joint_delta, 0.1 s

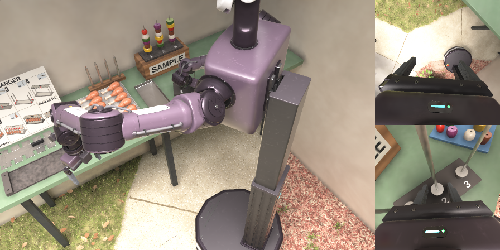R joints 25 31 -46 67 -43 -89 -18, 475 -378 43, 3 -71 -71, -100 -3 0, 49. L joints -39 122 17 100 -60 20 121, 452 430 293, 0 0 -100, 0 -100 0, 110. Torso joints 947. Base. Camera -237 761 1245, 37 -54 -76, -86 -50 -7

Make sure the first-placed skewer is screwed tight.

R494504495519496496501500 L501499500500500500500500 B500500500
